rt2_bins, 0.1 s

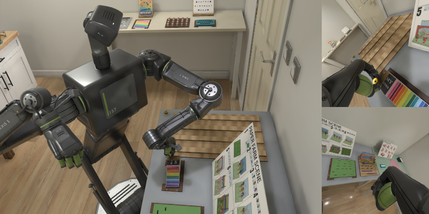R 302 -309 419, 0 0 -100, 100 0 0, 0, tips 21 44 80, 18 46 124, 6 44 74, -10 40 66, -22 38 60. L 254 103 71, 1 0 -100, 35 -94 0, 11, tips 16 -34 124, 23 -57 124, 6 -62 125, -10 -42 56, -22 -42 51. Base. Camera 914 -488 1069, -59 51 -63, 69 72 -7

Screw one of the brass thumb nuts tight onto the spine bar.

0 128 128 128 128 128 128 255 128 128 128 128 128 128 128 128 128 128 128 128 128 128 128 127 127 128 128 128 86 255 128 128 128 128 128 128 128 128 128 128 128 128 128 128 128 128 128 128
